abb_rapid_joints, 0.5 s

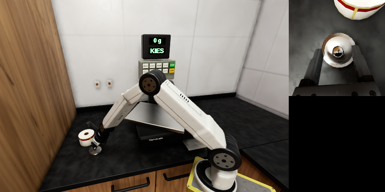R joints -7 46 97 25 4 152, 686 81 38, 54 10 -83, 18 -98 0, 46. Camera 159 401 573, 49 -78 -39, -85 -53 0
MoveAbsJ [-7.4,45.7,96.9,25.0,4.3,152.5], vmax, fine, tool0;
g_MoveTo 46.0;

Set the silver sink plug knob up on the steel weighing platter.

MoveAbsJ [-7.5,47.4,96.1,27.7,3.4,150.1], vmax, fine, tool0;
